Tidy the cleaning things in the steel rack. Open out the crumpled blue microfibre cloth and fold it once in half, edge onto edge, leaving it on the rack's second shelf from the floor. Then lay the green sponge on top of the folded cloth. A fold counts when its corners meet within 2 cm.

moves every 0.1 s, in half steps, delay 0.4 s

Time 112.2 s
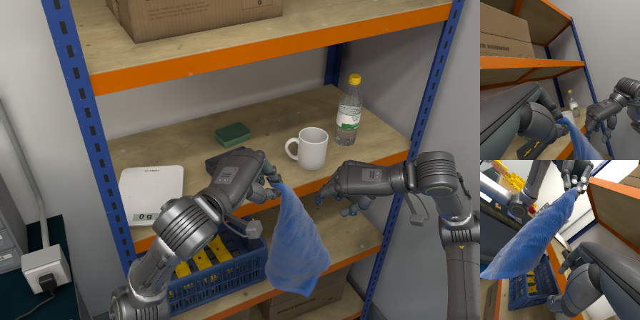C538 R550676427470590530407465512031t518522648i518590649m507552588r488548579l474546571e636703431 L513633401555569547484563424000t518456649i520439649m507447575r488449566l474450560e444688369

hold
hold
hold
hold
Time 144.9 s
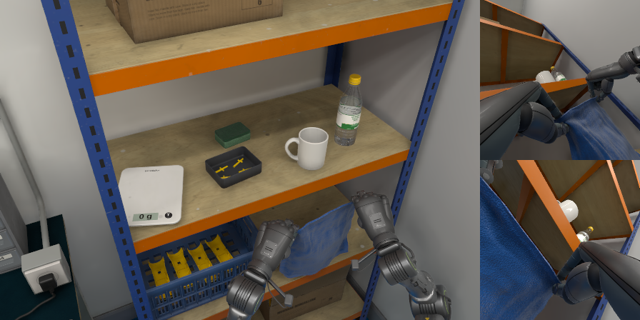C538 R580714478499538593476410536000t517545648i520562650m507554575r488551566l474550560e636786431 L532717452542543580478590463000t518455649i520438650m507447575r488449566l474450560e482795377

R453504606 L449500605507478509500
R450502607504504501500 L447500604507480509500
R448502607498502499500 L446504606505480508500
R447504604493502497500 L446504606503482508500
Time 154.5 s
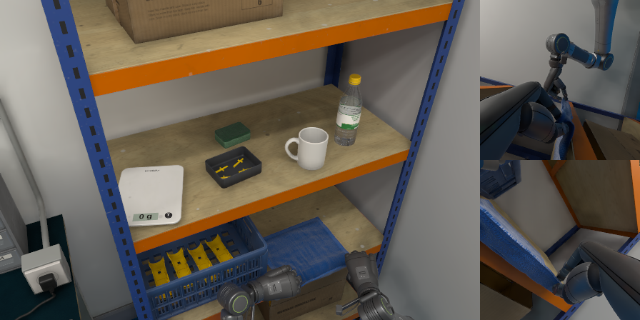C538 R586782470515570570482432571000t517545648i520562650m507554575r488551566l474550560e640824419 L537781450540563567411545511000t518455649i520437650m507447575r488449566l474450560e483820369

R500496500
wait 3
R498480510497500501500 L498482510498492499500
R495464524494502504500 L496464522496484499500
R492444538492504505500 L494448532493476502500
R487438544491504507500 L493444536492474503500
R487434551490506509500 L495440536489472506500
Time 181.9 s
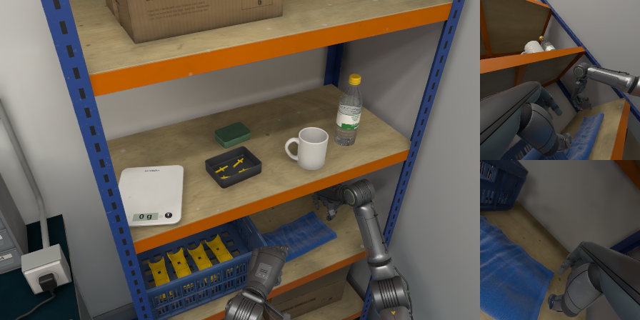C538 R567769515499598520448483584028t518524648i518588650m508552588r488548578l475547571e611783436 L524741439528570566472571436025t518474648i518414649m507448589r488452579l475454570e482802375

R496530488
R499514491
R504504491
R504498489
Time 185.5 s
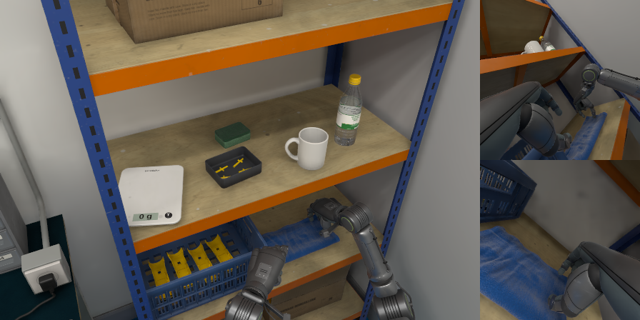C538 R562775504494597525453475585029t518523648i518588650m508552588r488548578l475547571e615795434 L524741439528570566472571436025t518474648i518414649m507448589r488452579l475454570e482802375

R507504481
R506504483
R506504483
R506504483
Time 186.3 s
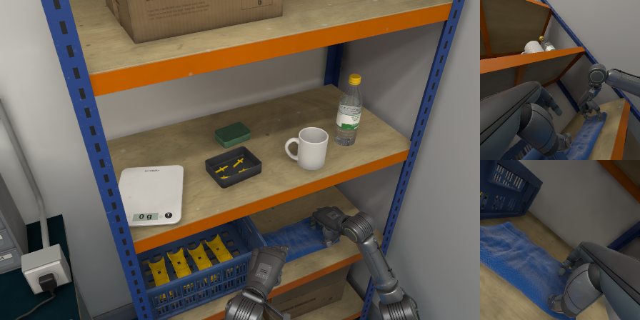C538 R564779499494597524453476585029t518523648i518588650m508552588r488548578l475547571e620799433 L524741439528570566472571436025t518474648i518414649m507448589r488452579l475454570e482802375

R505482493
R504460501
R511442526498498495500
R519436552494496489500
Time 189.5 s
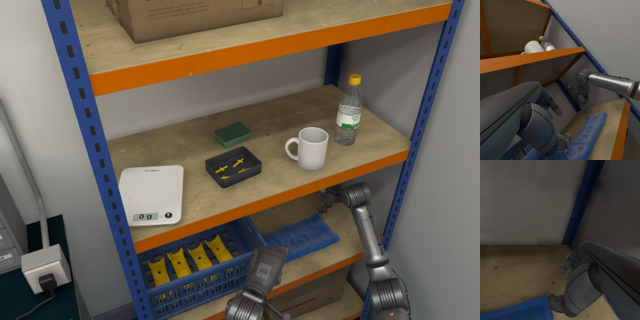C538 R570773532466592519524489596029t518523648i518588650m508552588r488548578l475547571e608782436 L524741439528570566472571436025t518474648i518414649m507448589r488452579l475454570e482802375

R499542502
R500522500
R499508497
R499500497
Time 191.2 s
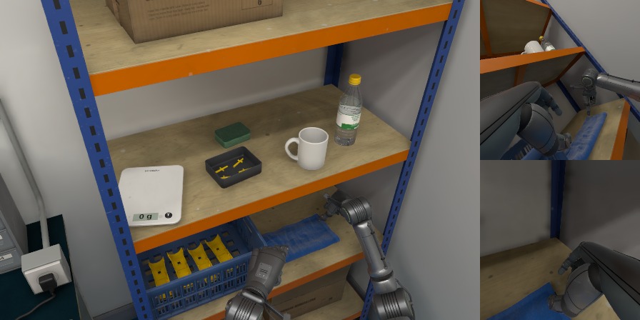C538 R572775519458586528546494588029t518523648i518588650m508552588r488548578l475547571e617796434 L524741439528570566472571436025t518474648i518414649m507448589r488452579l475454571e482802375

hold
hold
hold
R499514497497498501500
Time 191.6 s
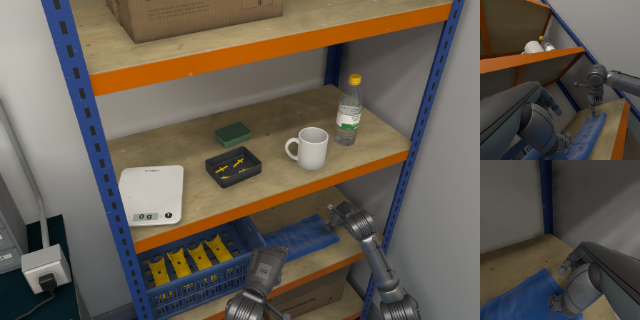C538 R574776510457585531552495585029t518523648i518588650m508552588r488548578l475547571e621799433 L524741439528570566472571436025t518474648i518414649m507448589r488452579l475454571e482802375

R501530498
R500538500
R500532500
R499518497
hold
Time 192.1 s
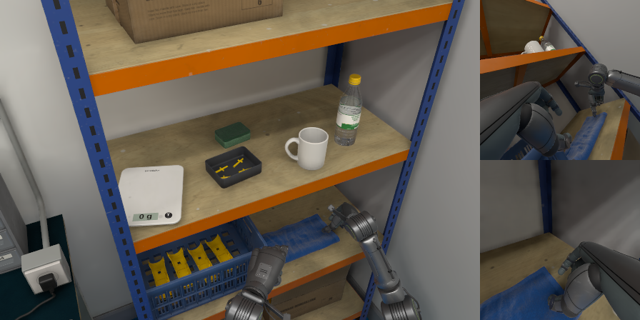C538 R574777509456585530551497586029t518523648i518588650m508552588r488548578l475547571e622800432 L524741439528570566472571436025t518474648i518414649m507448589r488452579l475454570e482802375

hold
hold
hold
hold
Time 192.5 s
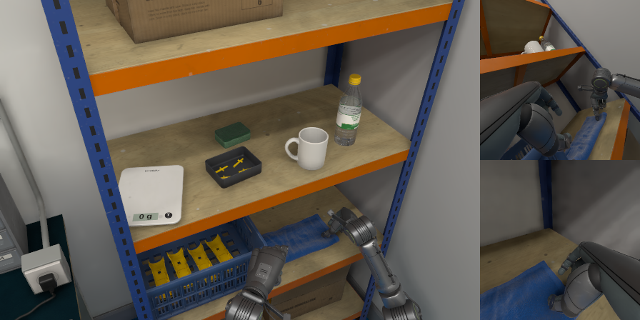C538 R574783510456585529551497586029t518523648i518588650m508552588r488548578l475547571e623803431 L524741439528570566472571436025t518474648i518414649m507448589r488452579l475454571e482802375

R499498497t500504500i500496500
R498498495t500505500i500494500
R496498494i500494500
R496498494500500500500t499505500i499494500
R496498494t499504500i499494500
R497498492t499504500i500494500
R497498492t500505500i501493500
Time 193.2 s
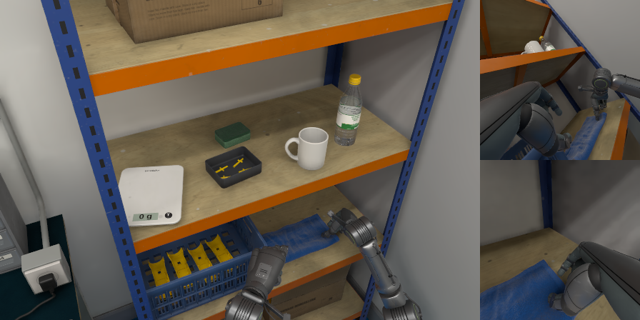C538 R574783509456585529551497586022t519527648i518583650m508552588r488548578l475547571e623803431 L524741439528570566472571436025t518474648i518414649m507448589r488452579l475454570e482803375

R496498494t500505500i501493500
R496498494t499505500i500493500
R496498494t499505500i501493500
R497498492t499505500i501493500
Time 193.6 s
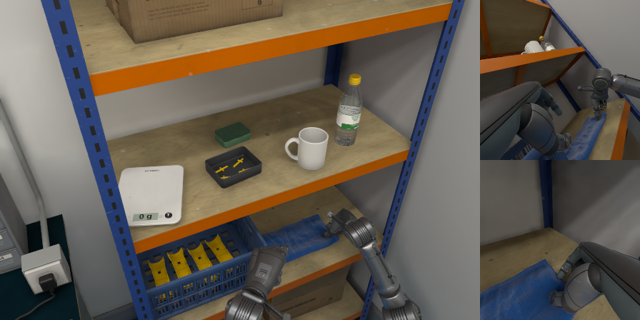C538 R573783508456585529551497586014t519532648i518576650m508552588r488548578l475547571e623804431 L524741439528570566472571436025t518474648i518414649m507448589r488452579l475454571e482803375

Rt499506500i501493500
R496498494t499506499i501493499
R496498494t499506499i501492498
R496498494t499506499
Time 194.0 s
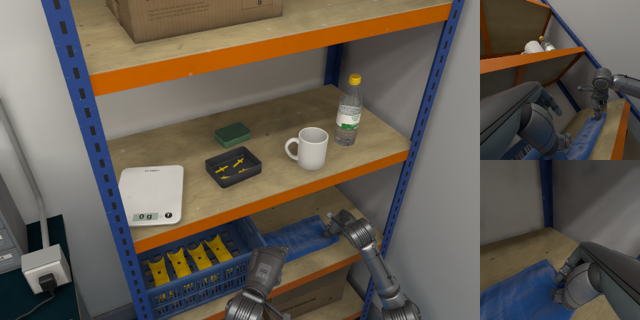C538 R572783507456585529551497586005t519537648i519567650m508552588r488548578l475547571e622804431 L524741439528570566472571436025t518474648i518414649m507448589r488452579l475454570e482802375

R497498492
R497498492t499504500i500499500
R497498492t500505498i501494498
Rt500509497i502489497m500500497r500500497l500500497
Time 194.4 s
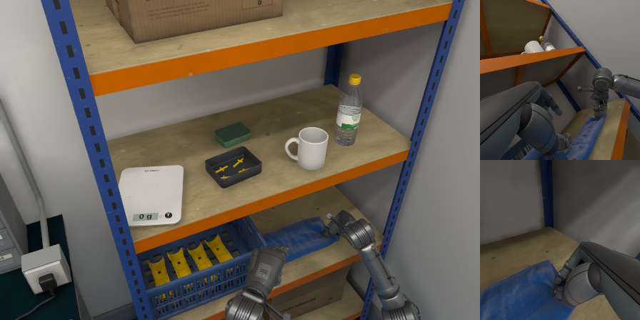C538 R572783506456585529551497586000t519542648i520562650m508552588r488548578l475547571e622804431 L524741439528570566472571436025t518474648i518414649m507448589r488452579l475454571e482802375

Rt500513496i502485495m500500496l501500497
R499492497t500513496r500500496l501501497
R499486497m500500496r500500497l501501497
R498480499t500514496m500500496r500500497l501501497
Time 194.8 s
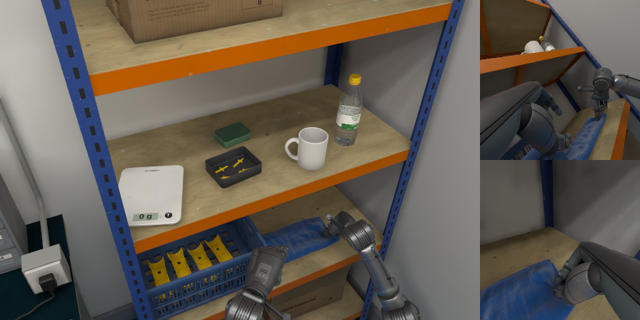C538 R572783505456585529551497586000t519542648i520563650m508552588r488548578l474547570e622805431 L524741439528570566472571436025t518474648i518414649m507448589r488452579l475454570e482802375

R498478499r500500497l500501497
Rm500500496r500501497l500500497
Ri502487495r500501497l500500497
Rm500500496r500501497l500501497
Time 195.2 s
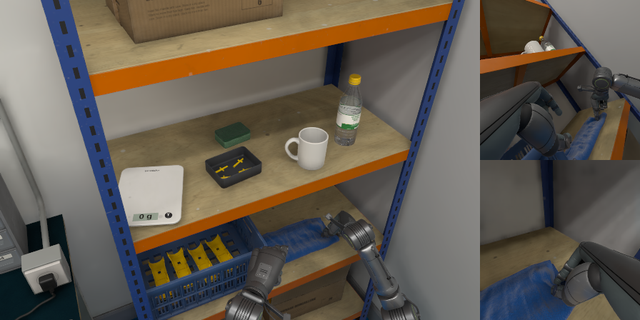C538 R571782505456585529551498586000t519542649i520561650m508552582r488548573l475548566e622804432 L524741439528570566472571436025t518474648i518414649m507448589r488452579l475454570e482803375

R501496498m500500497r500501497
Rm500501497
Rm500501498r499501498l500501499
Rr499501498
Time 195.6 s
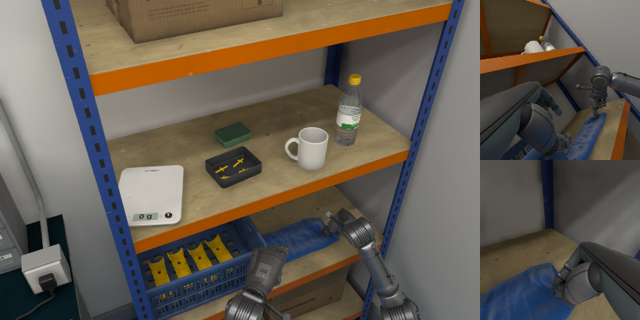C538 R571780505456585529551497586000t519543648i520562650m508552578r489549570l475548562e621802432 L524741439528570566472571436025t518474648i518414649m507448589r488452579l475454571e482802375

R503498499r499502499
R508498497
R512496496
R517496496
R519496495
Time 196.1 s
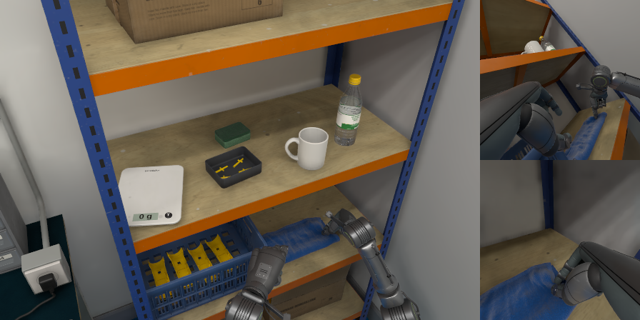C538 R571780505456585529551497586000t519543648i519563650m508553575r488550567l474550561e621802432 L524741439528570566472571436025t518474648i518414649m507448589r488452579l475454570e482802375

R519496495
R517496496
R514498497
R510498497
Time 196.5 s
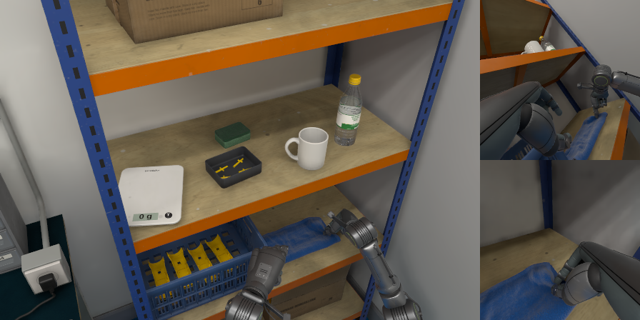C538 R574780505456585529551497586000t519543648i519563650m508553575r488551567l474550561e624802431 L524741439528570566472571436025t518474648i518414649m507448589r488452579l475454571e482802375

R505498498
hold
hold
R499488497500498500500
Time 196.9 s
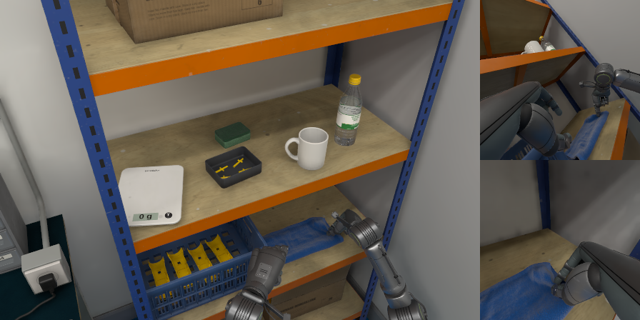C538 R577780505456585529551497586000t519543648i519563650m508553575r488551567l474550561e627802431 L524741439528570566472571436025t518474648i518414649m507448589r488452579l475454571e482802375

R498478495501498503500
R496470494501498503500
R494468493501498503500
R495470490501496503500
R499470485
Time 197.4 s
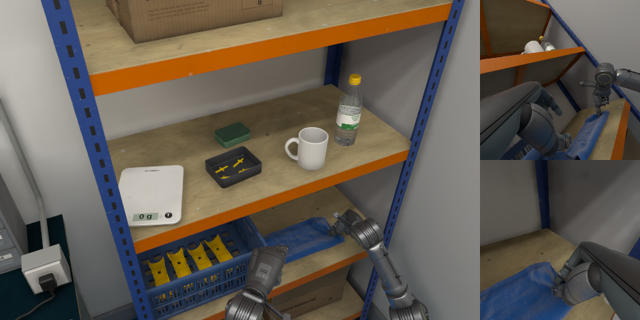C538 R577779505455585529551498586000t519543648i519563650m508553575r488551567l474550561e628801431 L524741439528570566472571436025t518474648i518414649m507448589r488452579l475454570e482803375

R503476480501496503500
R504482478
R505490482501498503500
hold
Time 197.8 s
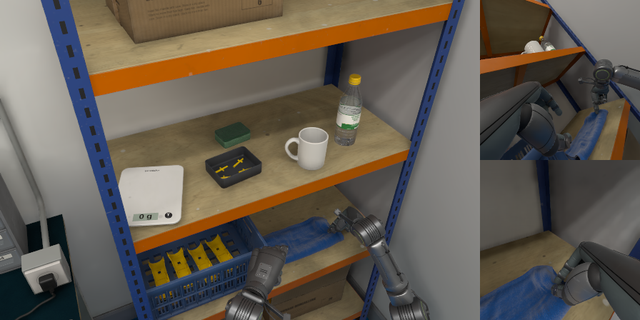C538 R576774503453584528549498587000t519543648i519563650m508553575r488551567l474550561e628798431 L524741439528570566472571436025t518474648i518414649m507448589r488452579l475454570e482803375

hold
hold
hold
hold
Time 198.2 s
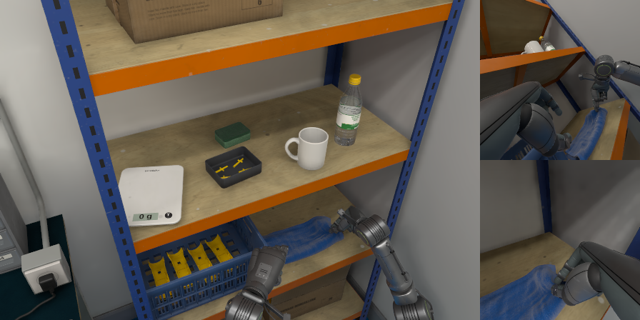C538 R577772500452583528548498588000t519543648i519563650m508553575r488551567l474550561e631797431 L524741439528570566472571436025t518474648i518414649m507448589r488452579l475454570e482803375

hold
R501506498501500498500
R501516498499502497500
R501526498499504497500
R501528498499504497500
R501528498499504497500
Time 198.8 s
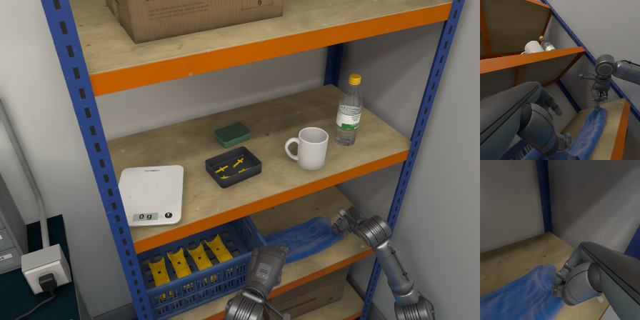C538 R577772500452583528548498588000t519543648i519563650m508553575r488551567l474550561e631797431 L524741439528570566472571436025t518474648i518414649m507448589r488452579l475454571e482802375

R500526500499502497500
R500520500499502497500
R503514499499502497500
R501506498
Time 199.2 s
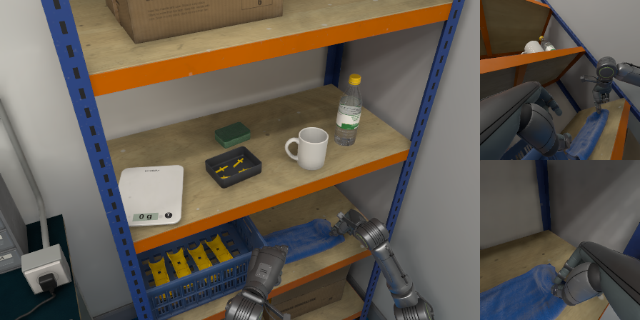C538 R577777500453584529550498587000t519543648i519563650m508553575r488551567l474550561e631800430 L524741439528570566472571436025t518474648i518414649m507448589r488452579l475454571e482802375

hold
hold
hold
R502498501
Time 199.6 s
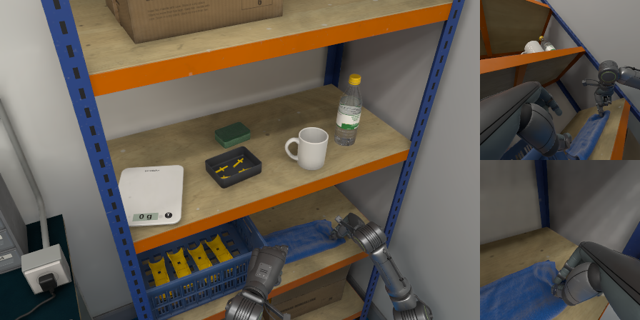C538 R578781500455585528551498586000t519543648i519563650m508553575r488551567l474550561e631803430 L524741439528570566472571436025t518474648i518414649m507448589r488452579l475454570e482802375

R503498503t500505498i501495498m500499503r500499502l501499502
R504496506t499491499i499512500m500499507r500499503l501499504
R504496506t499482500i498522501m500499512r500497510l501496507
R504496506t499480500i498524499l501498508
R504496506t500487500i499516499m500500506
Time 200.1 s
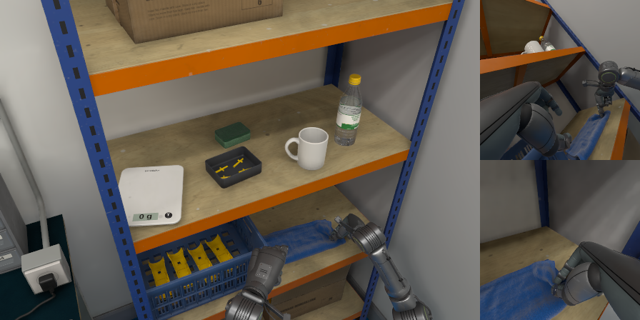C538 R578781500455585528551498586000t519543648i519563650m508553575r488551567l474550561e631803430 L524741439528570566472571436025t518474648i518414649m507448589r488452579l475454570e482802375

R504496506t500495500i500506499l500500502
R504496506r500500502l500500501
R504496506
R504496506t500501500
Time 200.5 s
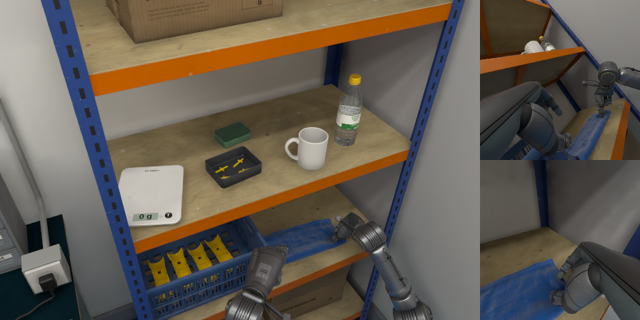C538 R578781502455585528551498586024t517526648i518584650m508552587r488548576l475546569e631802430 L524741439528570566472571436025t518474648i518414649m507448589r488452579l475454570e482803375

R504496506
R502494505
R502494505
R502490505
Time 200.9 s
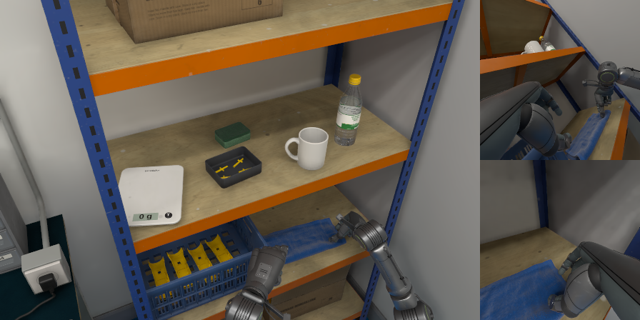C538 R579781503455585528551498586029t517523648i518588649m508552588r488548579l474547571e631802430 L524741439528570566472571436025t518474648i518414649m507448589r488452579l475454571e482803375

R504474506
R502454505501496498500
R493442506497484490500
R486444508496472483500
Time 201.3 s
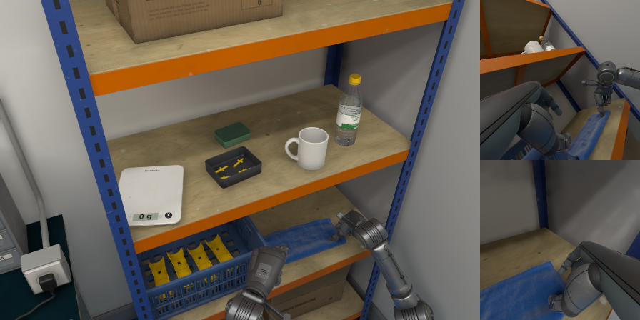C538 R580780504455585528551498586028t518524648i518588649m508552588r488548579l474547571e631801430 L524741439528570566472571436025t518474648i518414649m507448589r488452579l475454570e482803375

R481452510495468479500
R482462508495470481500
R488474504497480486500
hold
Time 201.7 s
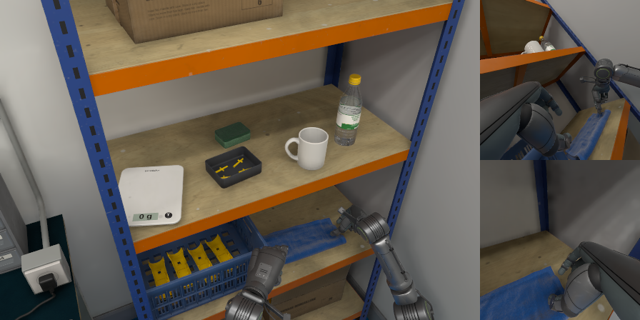C538 R580773506456586525546498589028t518524648i518588649m508552588r488548579l474547571e628794432 L524741439528570566472571436025t518474648i518414649m507448589r488452579l475454571e482802375

hold
hold
hold
R488498498503492499500
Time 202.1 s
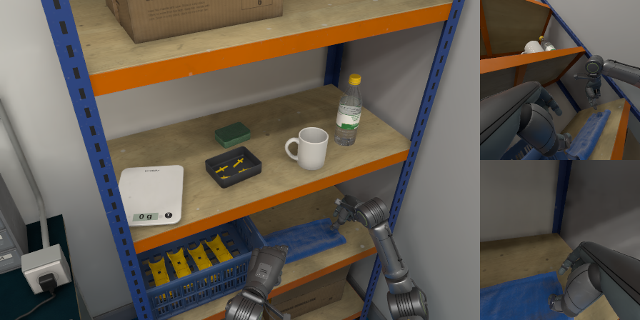C538 R577768507462591515531497595028t518524648i518588649m508552588r488548579l474547571e623788434 L524741439528570566472571436025t518474648i518414649m507448589r488452579l475454571e482803375

R476498495503482497500
R460500493505470493500
R450500491506464490500
R442502490509458488500
R438502489509456488500
